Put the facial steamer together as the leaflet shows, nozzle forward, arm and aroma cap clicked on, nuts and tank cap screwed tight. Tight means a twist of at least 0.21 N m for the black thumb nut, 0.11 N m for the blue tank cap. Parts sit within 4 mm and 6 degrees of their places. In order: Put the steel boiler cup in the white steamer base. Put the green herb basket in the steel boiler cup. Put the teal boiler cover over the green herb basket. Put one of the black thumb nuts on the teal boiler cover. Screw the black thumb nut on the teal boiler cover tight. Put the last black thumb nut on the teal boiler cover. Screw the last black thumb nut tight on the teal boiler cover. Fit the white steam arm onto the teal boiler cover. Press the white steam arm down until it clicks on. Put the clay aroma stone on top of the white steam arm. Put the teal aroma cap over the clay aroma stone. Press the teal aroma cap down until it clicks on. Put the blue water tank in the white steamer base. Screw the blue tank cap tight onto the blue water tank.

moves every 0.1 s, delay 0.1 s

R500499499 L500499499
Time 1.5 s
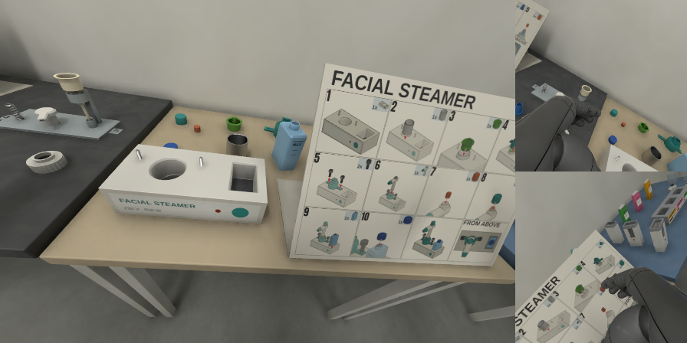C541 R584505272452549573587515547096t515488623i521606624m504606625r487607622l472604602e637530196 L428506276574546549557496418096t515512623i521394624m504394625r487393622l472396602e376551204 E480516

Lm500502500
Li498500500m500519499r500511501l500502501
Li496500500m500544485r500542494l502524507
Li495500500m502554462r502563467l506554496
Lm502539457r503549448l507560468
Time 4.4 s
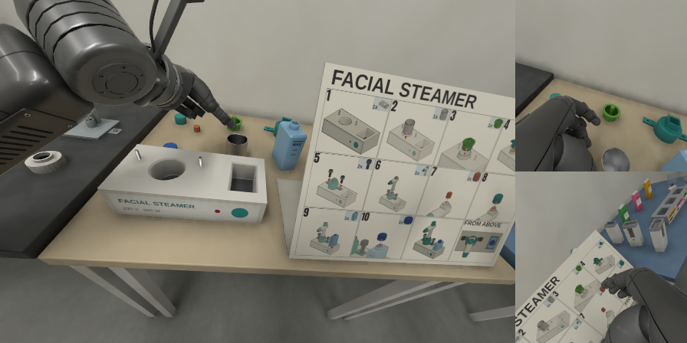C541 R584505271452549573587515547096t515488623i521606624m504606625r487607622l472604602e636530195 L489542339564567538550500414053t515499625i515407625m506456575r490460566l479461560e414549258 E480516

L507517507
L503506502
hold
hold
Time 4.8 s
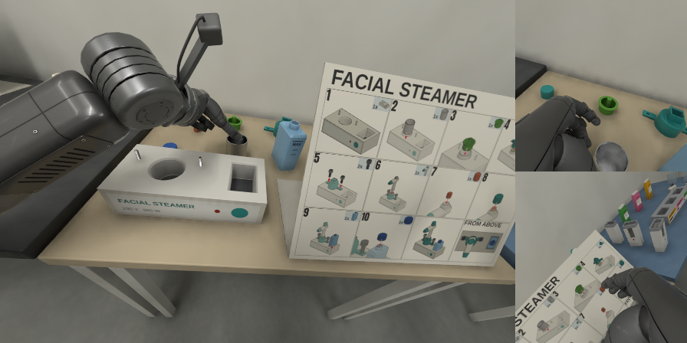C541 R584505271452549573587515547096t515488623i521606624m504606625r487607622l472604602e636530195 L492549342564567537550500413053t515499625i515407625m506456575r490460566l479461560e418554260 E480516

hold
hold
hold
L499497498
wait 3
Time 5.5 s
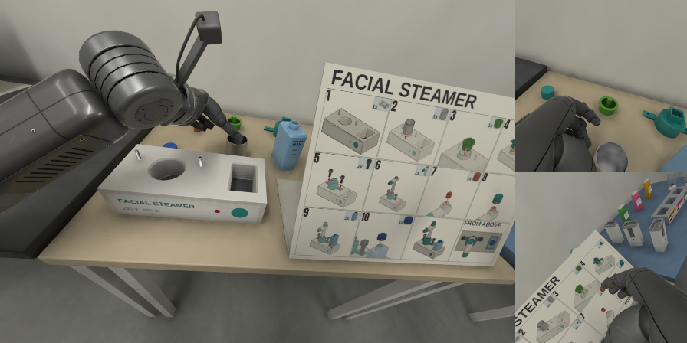C541 R584505271452549573587515547096t515488623i521606624m504606625r487607622l472604602e636530195 L491548342564568537550500413053t515499625i515407625m506456575r490460566l479461560e417553260 E480516

L504510502t500498500i500505501
L509520504t500496500i500506501
L511525505i500505500e507512502
L509519504t500496500e505508502
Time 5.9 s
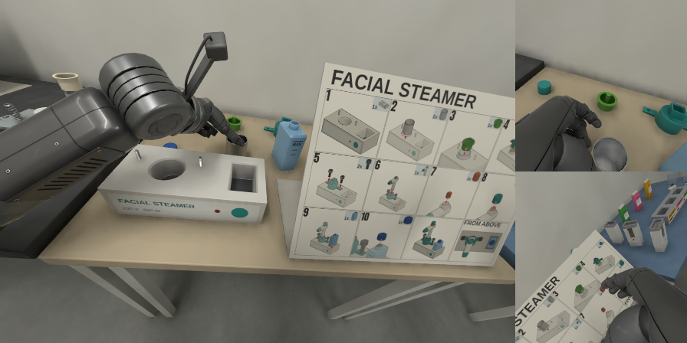C541 R584505271452549573587515547096t515488623i521606624m504606625r487607622l472604602e636530195 L494554343564568537550500413048t515497625i515412626m506456575r490460566l479461560e419556260 E480516

L505511502t500496500i500503500
Li500504500
Lt500497500i500504500
L499499499t500497500i500504500
Lt500497500i500505500
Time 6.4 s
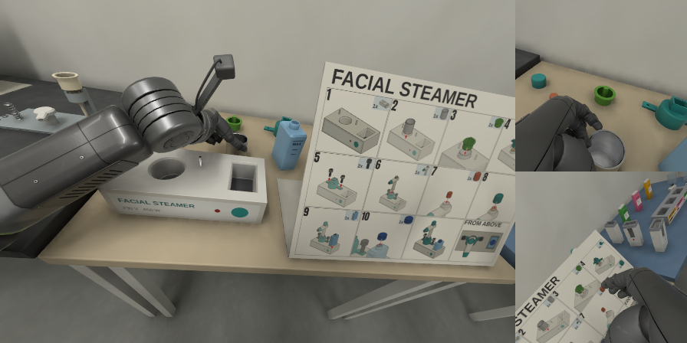C541 R584505271452549573587515547096t515488623i521606624m504606625r487607622l472604602e636530195 L496558345564567537550500413040t515492625i515417626m506456575r490460566l479461560e420558260 E480516

Lt500497500i500505500
Lt500497500i500500499
Lt500497500i500498500
Lt500500499i500502500
Lt500494500i501509500m500500498r500500499l500500499
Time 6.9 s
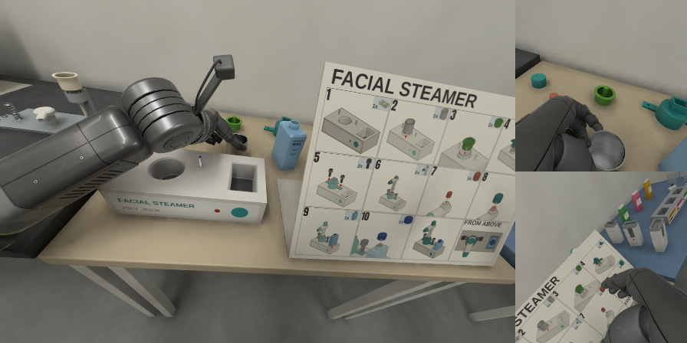C541 R584505271452549573587515547096t515488623i521606624m504606625r487607622l472604602e636530196 L496558345564568537550500413035t515488625i515419625m506456575r490460566l479461560e420558260 E480516

Lt501488499i502516498m500500497r500500497l500500497
Lt501483498i502518497m500500497
Li501516497m500500497r500500497l501500497
Lt501481498i501518497m500500497r500500497
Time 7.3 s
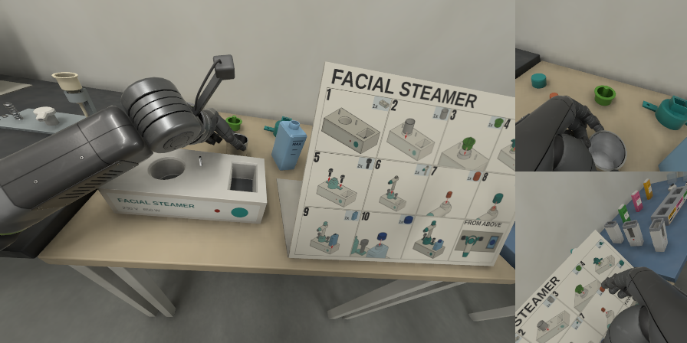C541 R584505271452549573587515547096t515488623i521606624m504606625r487607622l472604602e636530196 L496558345564568537550500413033t515487624i516423625m506456572r490460564l479461557e420558260 E480516

Lm500500497l501499498
Lm500500497r500500497l500500498
Lm500500497l500500498
Lt501482497m500500497r500500497l500500498
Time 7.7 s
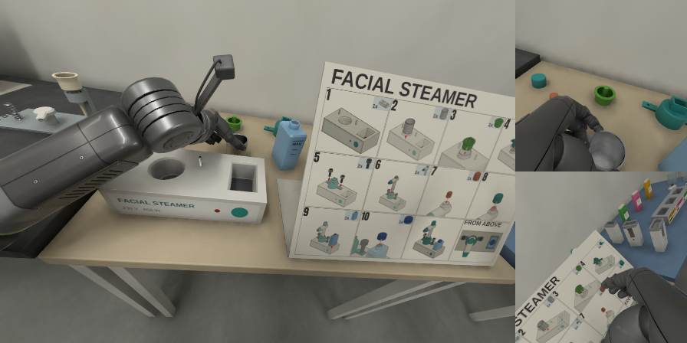C541 R584505271452549573587515547096t515488623i521606624m504606625r487607622l472604602e636530196 L496558345564567537550500413032t515487625i515423625m506456568r491460561l479460555e420558260 E480516

hold
Lm500500497r499499498l500499498
L499496499
L498483498
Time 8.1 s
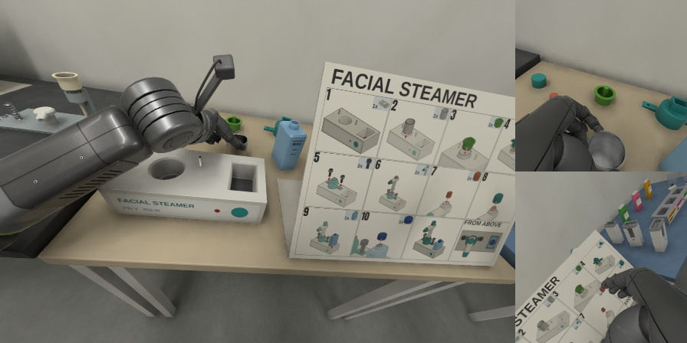C541 R584505271452549573587515547096t515488623i521606624m504606625r487607622l472604602e636530196 L496558344564568537550500413032t515487624i515423625m506456564r490459557l479459552e420558260 E480516

L496469495m500499499r500499499l500499499
L490459485
L483457476
L478457471r500498499e481478490
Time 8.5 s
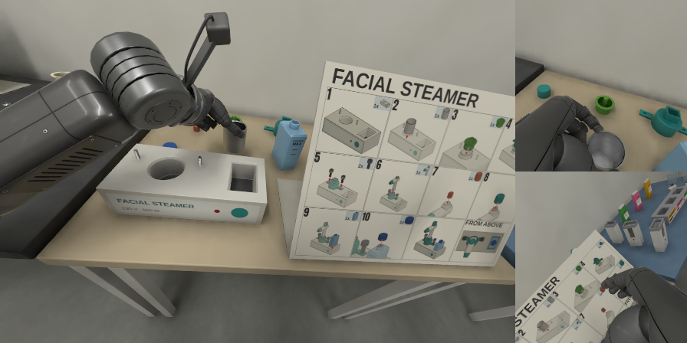C541 R584505271452549573587515547096t515488623i521606624m504606625r487607622l472604602e636530195 L493546341564568537550500413033t515487624i514423625m506455563r490458556l478458551e419553260 E480516

L476459470e480478488
L474464467500500500500e478482486
L472472464e476489484
L470486461e471498480
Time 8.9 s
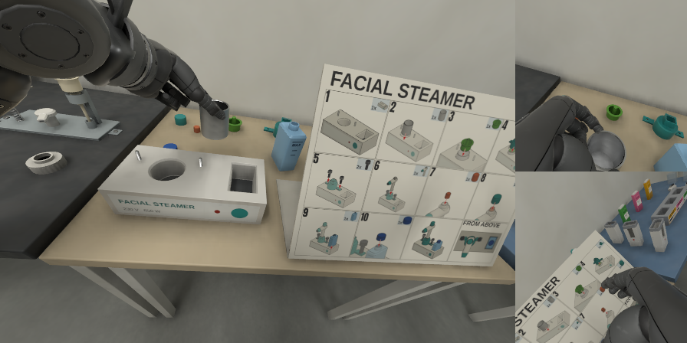C541 R584505272452549573587515547096t515488623i521606624m504606625r487607622l472604602e636530196 L483531328564567537550500413033t515487624i514423625m506455563r490457556l478458551e411545256 E480516

L468497459500500500500
L469510461
L473516466
L483521477
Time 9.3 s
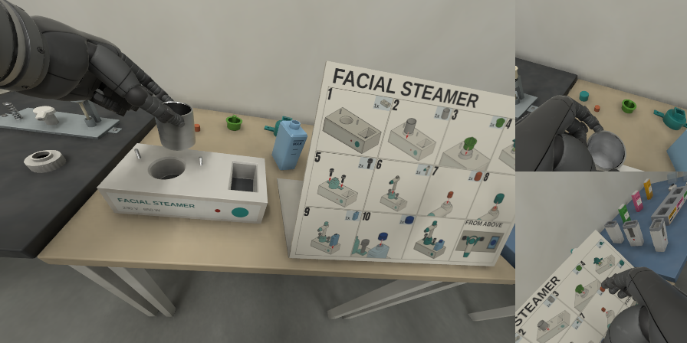C541 R584505271452549573587515547096t515488623i521606624m504606625r487607622l472604602e636530195 L471531312564567538550500414033t515487624i514423625m506455563r490457556l478458551e399546246 E480516

L492520489
L498513497
L499505499
hold
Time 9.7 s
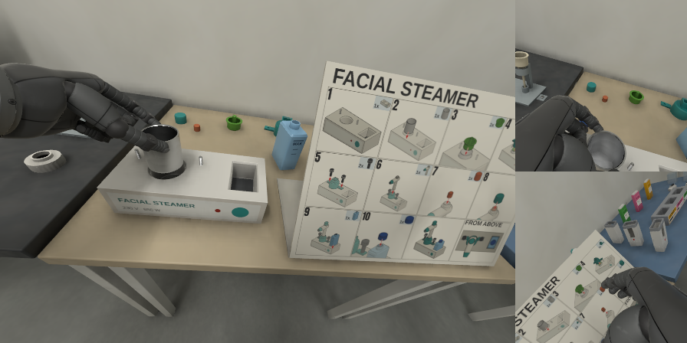C541 R584505271452549573587515547096t515488623i521606624m504606625r487607622l472604602e637530195 L468538308564567537550500414033t515487624i514423625m506455563r490457556l478458551e393553239 E480516

hold
hold
R500499499 L500500500
L500501500
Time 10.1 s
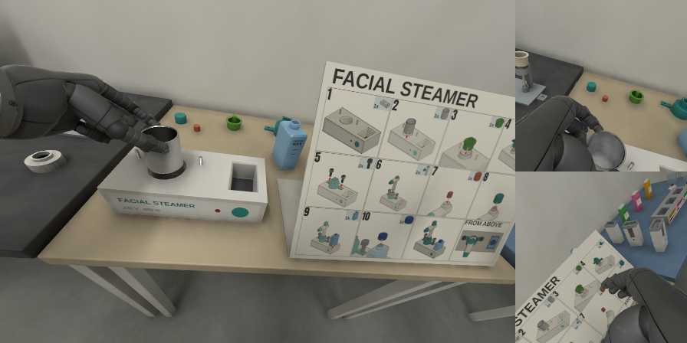C541 R584505271452549573587515547096t515488623i521606624m504606625r487607622l472604602e636530195 L468538308564567537550500413033t515487624i514423625m506455563r490457556l478458551e393553240 E480516

L499502501
L499502500
L499507500
L500512499
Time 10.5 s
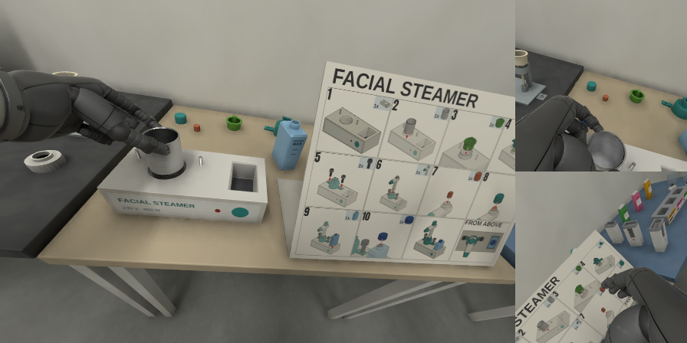C541 R584505271452549573587515547096t515488623i521606624m504606625r487607622l472604602e637530196 L468540309564568537550500413033t515487624i514423625m506455563r490457556l478458551e393554239 E480516

L499515499
L499515499
L499515499e497508494
L500514499e497507494
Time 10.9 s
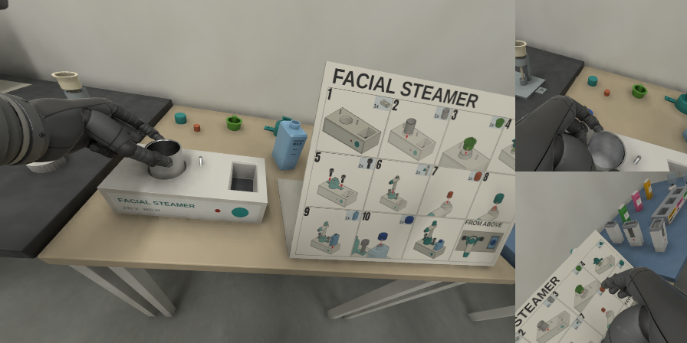C541 R584505271452549573587515547096t515488623i521606624m504606625r487607622l472604602e637530196 L468547309564568537550500413033t515487624i514423625m506455563r490457556l478458551e392558237 E480516

L500513498
L500512498
L499507499
hold
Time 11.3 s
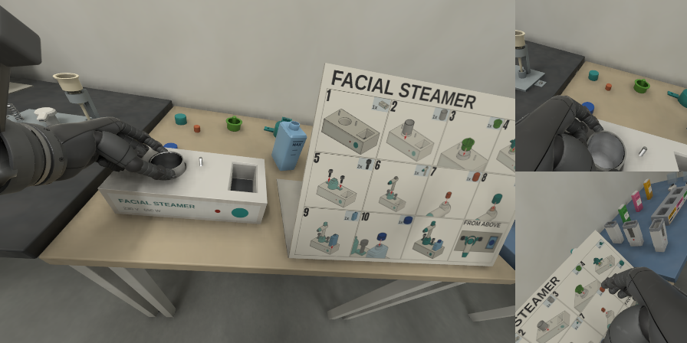C541 R584505272452549573587515547096t515488623i521606624m504606625r487607622l472604602e637530196 L468552309564567537550500413033t515487624i514423625m506455563r490457556l478458551e391561236 E480516

hold
hold
L500499499501500501500t501486499i502514498
Lt500495500i501505500
L500499499t500501500i500499500
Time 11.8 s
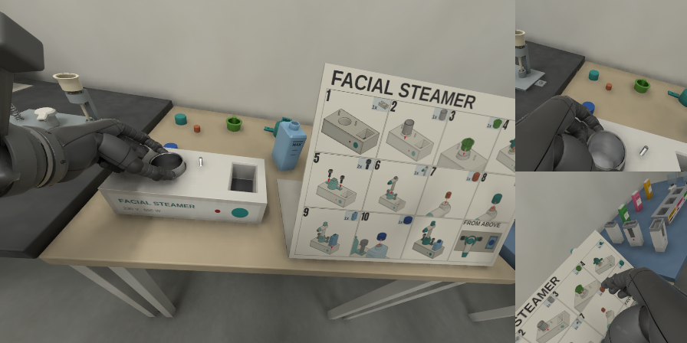C541 R584505272452549573587515547096t515488623i521606624m504606625r487607622l472604602e637530196 L468552309563568538550501413033t515487624i515423626m506455563r490457556l478458551e391561236 E480516

Lt500501500
L498497499499500499500t500502500i500499500
L496493497t500502500i500498500
L491482494t500505500i500493500m500500502r500501501l500501501
L488474492t500507500i500491500m500501506r500501502
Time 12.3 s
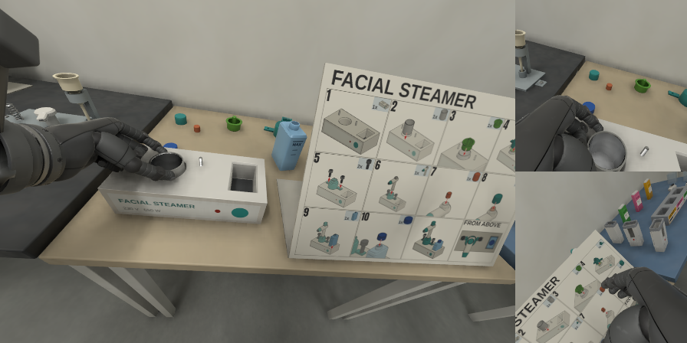C541 R584505272452549573587515547096t515488623i521606624m504606625r487607622l472604602e637530196 L467551309564568537550500413037t515490624i515421626m506455563r490457556l478458551e391561235 E480516

L489472493t500504500m500502507r500502506l500501504
L493477495t500501500m500501507r500501504
L497486497m500500505r500501506l501501506
Lm500500504r500501505
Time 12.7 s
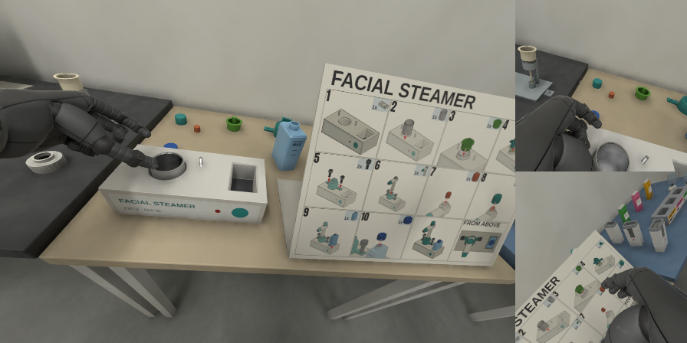C541 R584505272452549573587515547096t515488623i521606624m504606625r487607622l472604602e637530196 L463542306564568537550500414046t515495625i515412626m506457570r490459561l478460554e389556235 E480516

Lm500500502l501501504
Lm500500501
Lr500500501l500500501
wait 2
L500500499
hold
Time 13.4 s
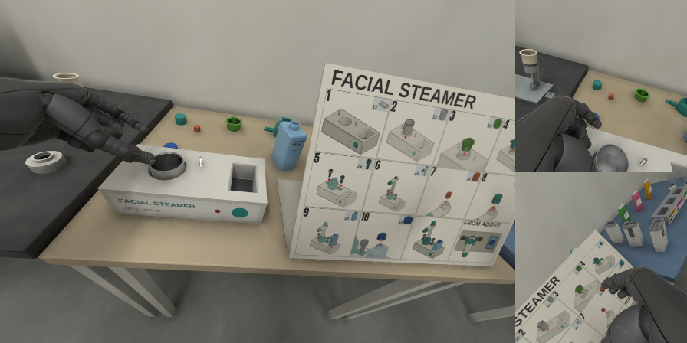C541 R584505272452549573587515547096t515488623i521606624m504606625r487607622l472604602e637530196 L463540306564568537550500413045t515495625i515412626m506457574r490460566l479461560e389555235 E480516

hold
hold
R500497498 L500497499
R500494497e500494496 L500492498501500500500e502496499
R500488496501500500500e501488492 L500486497e505492498
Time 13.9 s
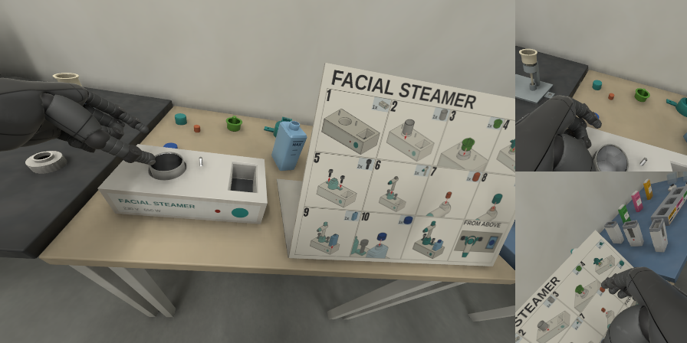C541 R584505271452549573587515547096t515488623i521606624m504606625r487607622l472604602e637530196 L463540306564568537550500413045t515495625i515412626m506457574r490460566l479461560e389555235 E480516

R501483495e502480489 L501480496e507488495
R501479496501500500500e504473489 L501478497e508484493
R500476498e504467489 L500474498501500500500e508480491
R500473498e503464489 L499472499e509478492
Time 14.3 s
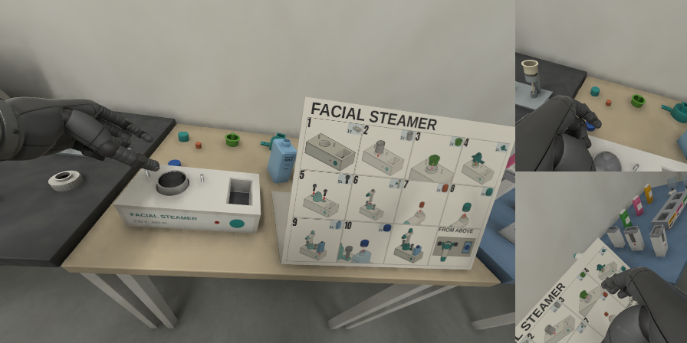C538 R582509277451548573586514548096t515488623i521606624m504606625r487607622l472604602e635535200 L461543311563567538551501414045t515495625i515412626m506457574r490460566l479461560e390562239 E480516

R499472499e502463489 L499472499e509477493
R499474499e503466491 L499475499e508478492
R500477499e504469492 L499478499e507479492
R500479499501500501500e504471493 L500479500e507479491
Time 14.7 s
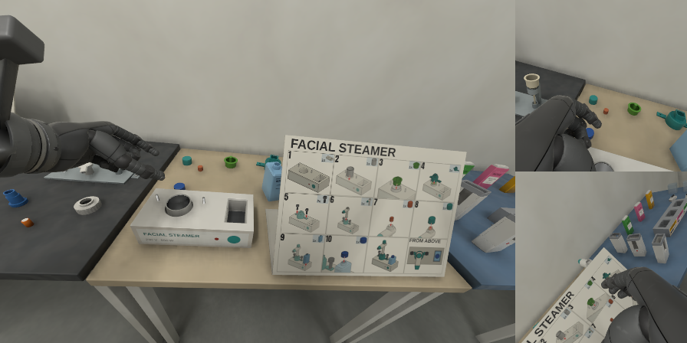C534 R579513287451548573586514549096t515488623i521606624m504606625r487607622l472604602e634535205 L457547320563567539551502414045t515495625i515412626m506457574r490460566l479461560e390567244 E480516

R500479499e504470493 L500479499e507479491
R499477499e504468493 L500477499e507478491
R499478498e503468494 L499478499e506478491
R499477499e503468494 L499478499e507478492
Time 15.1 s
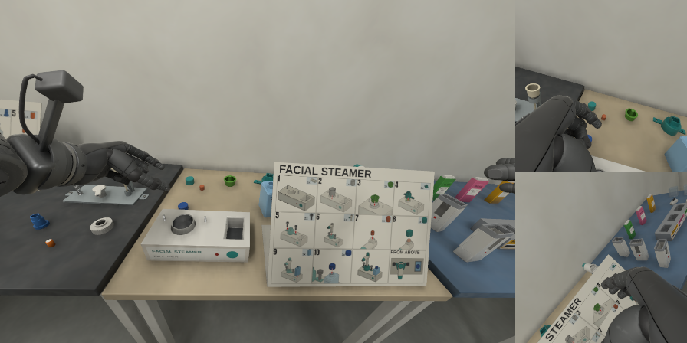C529 R575519297450547573586515550096t515488623i521606624m504606625r487607622l472604602e633534212 L453553329563567539552502415045t515495625i515412626m506457574r490460566l479461560e390572248 E480516

R499478500e503468495 L499479499e507479492
R500478500e503467495 L499478500e507478493
R499477500e503466495 L500477500e507477493
R499476499e502466496 L500477500e507477494
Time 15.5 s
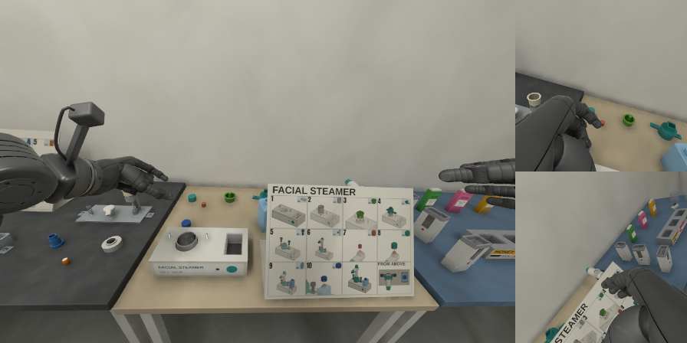C526 R573522304449547572585515550096t515488623i521606624m504606625r487607622l472604602e631536218 L450556336563567540552502415045t515495625i515412626m506457574r490460566l479461560e389576252 E480516

R499476500500500499500e502467497 L499477500e507478494
R499478500e502469497 L498479500e506479494
R499479501e502470497 L499480500e506479494
R499479500e502471497 L499480500e506480495
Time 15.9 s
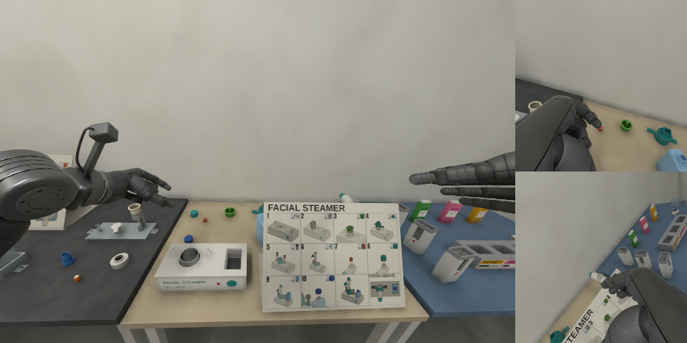C523 R570525311450547572585514550096t515488623i521606624m504606625r487607622l472604602e630534223 L447559342563567540552502415045t515495625i515412626m506457574r490460566l479461560e390579256 E480516

R499477500499500500500e502470498 L499479500e507479497
R499478501e502470499 L499479500e507480497
R499480501e502472499 L499481501499499500500e507481497
R498479501e502472498 L498480501e507480497
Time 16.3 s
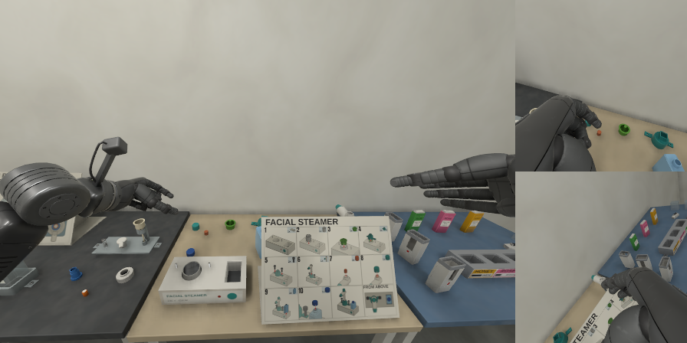C521 R567528318449548572585515550096t515488623i521606624m504606625r487607622l472604602e628531229 L445562349562567540553501415045t515495625i515412626m506457574r490460566l479461560e390581260 E480516

R498478501e501471499 L499479501e507480497
R498479501e502472500 L499480501e507482497
R499482501e502474500 L499483501e507484497
R499486501e502478500 L498487500e506488497
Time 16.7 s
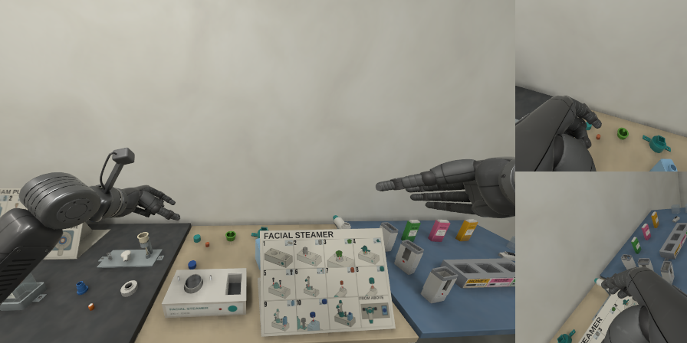C519 R565530322449548572585515550096t515488623i521606624m504606625r487607622l472604602e627531233 L443565353562567540553501415045t515495625i515412626m506457574r490460566l479461560e391584263 E480516

R498490501e501485501 L499492500e506494499
R498495501 L499497501e505500501
Le503502502
hold
